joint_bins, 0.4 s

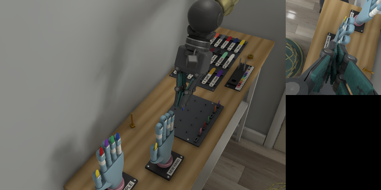R joints 114 8 89 110 -65 -58 -4, 470 314 230, -11 43 -90, 97 23 -1, 2. Torso joints 500. Camera 107 793 791, 55 -50 -67, -70 -72 -3

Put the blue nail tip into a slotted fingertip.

129 115 131 111 131 123 125 0 128
